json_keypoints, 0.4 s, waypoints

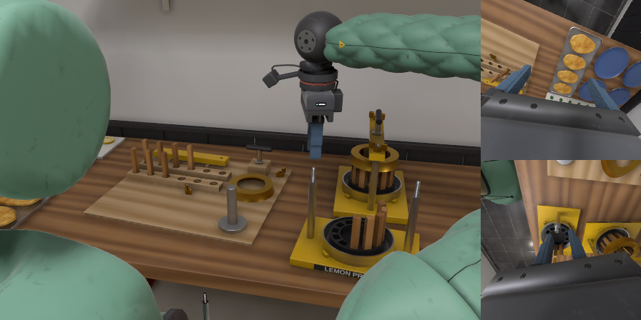R 659 -261 218, -1 0 -100, 99 12 -1, 30. L 698 376 316, 0 0 -100, 0 100 0, 110. Camera -158 -247 582, 89 14 -43, 15 -99 -2
{"right": {"points": [659.6, -260.7, 337.5, 633.9, -263.7, 217.7, 683.5, -257.7, 217.3]}, "left": {"points": [698.2, 376.0, 436.0, 697.8, 441.0, 316.0, 697.7, 311.0, 315.9]}}

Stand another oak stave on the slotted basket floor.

{"right": {"points": [753.0, -147.0, 312.1, 731.6, -161.0, 192.3, 773.8, -134.2, 192.0]}, "left": {"points": [697.1, 377.4, 436.0, 697.0, 442.5, 316.0, 697.0, 312.5, 316.0]}}
